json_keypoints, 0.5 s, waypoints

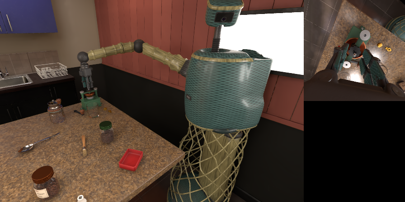R 827 -556 194, 0 1 -100, -59 81 0, 43. Base. Camera 730 838 637, -29 -86 -41, -95 32 0
{"arm": {"points": [826.8, -556.9, 313.5, 845.6, -581.4, 193.4, 808.5, -530.9, 193.6]}, "base": [0.0, 0.0, 0.000]}

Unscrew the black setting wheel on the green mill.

{"arm": {"points": [827.5, -556.5, 289.1, 842.2, -583.4, 169.0, 813.1, -527.9, 169.3]}}
